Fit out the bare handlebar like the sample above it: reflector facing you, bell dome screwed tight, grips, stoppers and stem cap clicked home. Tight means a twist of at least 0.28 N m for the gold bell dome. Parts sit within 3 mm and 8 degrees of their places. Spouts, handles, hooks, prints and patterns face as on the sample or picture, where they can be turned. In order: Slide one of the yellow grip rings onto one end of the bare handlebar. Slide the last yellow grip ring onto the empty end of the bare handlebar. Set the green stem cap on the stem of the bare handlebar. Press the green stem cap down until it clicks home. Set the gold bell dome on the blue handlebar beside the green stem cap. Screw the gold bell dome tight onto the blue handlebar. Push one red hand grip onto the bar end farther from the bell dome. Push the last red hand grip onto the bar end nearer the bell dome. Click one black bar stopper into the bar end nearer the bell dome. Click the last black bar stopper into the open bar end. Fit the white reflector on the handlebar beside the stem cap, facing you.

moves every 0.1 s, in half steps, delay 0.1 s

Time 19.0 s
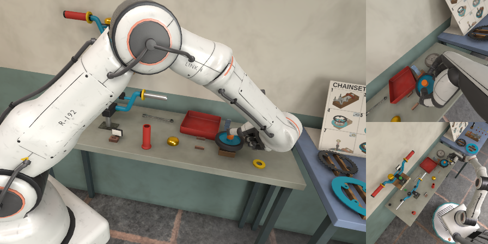C531 R567613427449560562585521549033t522529661i522605662m509562606r486557594l470555584e488518342

R574546468480504469500
R571552471480504469500
R563556478477504470500
R552556486478502473500
R542550492480500477500
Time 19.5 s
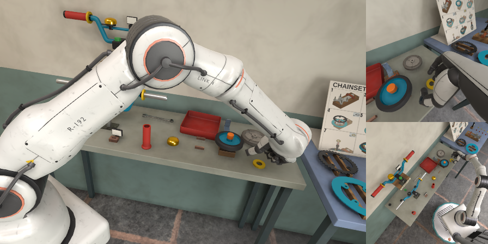C531 R588628418470582549589506545033t522529661i522605662m509562606r486557594l470555584e493523342

R531542496484500483500
R516522499492502489500
hold
hold
hold
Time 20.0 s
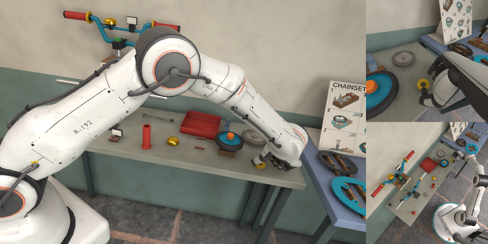C531 R595636417479588542590500544033t522529661i522605662m509562606r486557594l470555584e496527344

hold
hold
R496498500
R495498502
hold
hold
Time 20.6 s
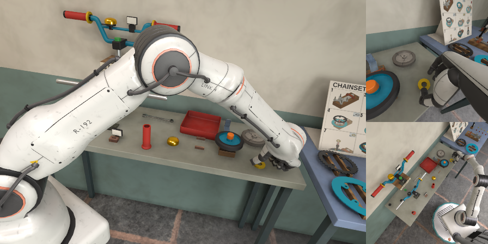C531 R594636417479588542590500544033t522529661i522605662m509562606r486557594l470555584e496527345

hold
R496514503
R493532505498498499500
R492544507
R495536506t501502495i501497495
R496520504t502505494i502495494
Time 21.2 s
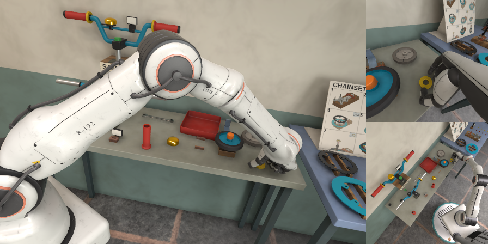C531 R593642418479589541589501545033t522529661i522605662m509562606r486557594l470555584e498530346

R495510502i501495495
Ri501496499
Ri500495500
Rt498499503i500498499
Rt499501503i500498499m500500497r500500498l500501498
